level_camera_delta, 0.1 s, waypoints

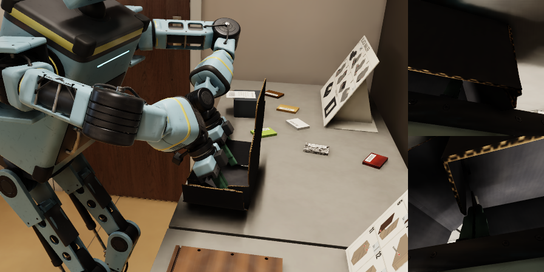R 67 623 977, 49 87 -10, 21 0 98, 2. L 101 640 1204, 53 84 -12, 23 0 97, 41. Base. Camera 669, 1 43 90, 100 -1 0

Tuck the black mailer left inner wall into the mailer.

R500502500500500502498 L502508508500500497482 B500500500
